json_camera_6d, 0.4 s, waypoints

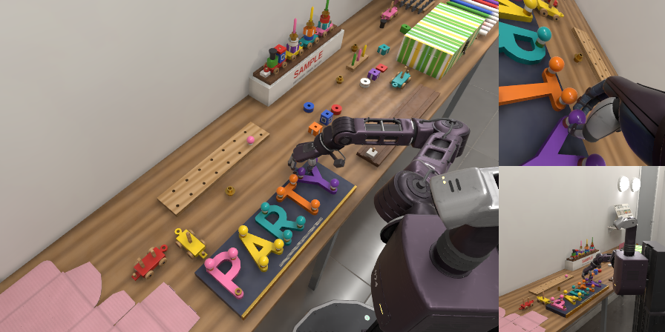R 159 15 1154, 0 61 79, -100 -8 6, 18, tips 12 22 105, 20 52 105, 5 52 105, -9 36 47, -18 35 42. Base. Camera 994, -1 -61 -79
{"arm": {"position": [0.159, 0.015, 1.154], "rotation": [-0.099, 0.790, -0.605, -0.995, -0.078, 0.061], "gripper": 0.018, "thumb": [0.012, 0.022, 0.105], "index": [0.020, 0.052, 0.105], "middle": [0.005, 0.052, 0.105], "ring": [-0.009, 0.036, 0.047], "little": [-0.018, 0.035, 0.042]}, "base": [0.000, 0.000, 0.000]}

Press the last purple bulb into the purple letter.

{"arm": {"position": [0.159, 0.011, 1.151], "rotation": [-0.100, 0.789, -0.606, -0.995, -0.077, 0.063], "gripper": 0.003, "thumb": [0.013, 0.038, 0.101], "index": [0.018, 0.043, 0.103], "middle": [0.005, 0.045, 0.102], "ring": [-0.009, 0.035, 0.047], "little": [-0.018, 0.034, 0.043]}, "base": [0.000, 0.000, 0.000]}
